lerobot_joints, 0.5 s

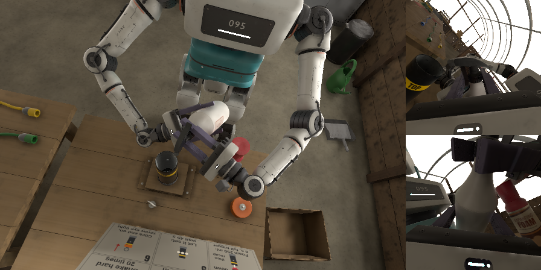R joints 48 38 -84 83 4 75 -87, 350 5 220, -31 85 42, 65 51 -56, 85. L joints 60 14 -59 60 144 -83 152, 440 -91 268, -50 -87 1, -44 26 86, 44. Torso joints 344. Base. Camera 712 -51 845, -42 4 -91, -18 97 13
{"right_j1.pos": 48.5, "right_j2.pos": 37.7, "right_j3.pos": -84.4, "right_j4.pos": 83.3, "right_j5.pos": 4.1, "right_j6.pos": 74.9, "right_j7.pos": -86.5, "right_grip.pos": 66, "left_j1.pos": 60.0, "left_j2.pos": 14.1, "left_j3.pos": -59.4, "left_j4.pos": 59.9, "left_j5.pos": 144.0, "left_j6.pos": -83.1, "left_j7.pos": 151.7, "left_grip.pos": 35, "t1.pos": 344.1, "forward.pos": 0.0, "left.pos": 0.0, "turn_left.pos": 0.0}

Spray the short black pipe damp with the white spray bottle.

{"right_j1.pos": 48.8, "right_j2.pos": 38.3, "right_j3.pos": -84.4, "right_j4.pos": 84.2, "right_j5.pos": 3.7, "right_j6.pos": 74.0, "right_j7.pos": -86.9, "right_grip.pos": 62, "left_j1.pos": 60.0, "left_j2.pos": 14.4, "left_j3.pos": -59.5, "left_j4.pos": 60.1, "left_j5.pos": 143.9, "left_j6.pos": -83.0, "left_j7.pos": 152.4, "left_grip.pos": 71, "t1.pos": 344.2, "forward.pos": -0.1, "left.pos": 0.0, "turn_left.pos": 0.0}
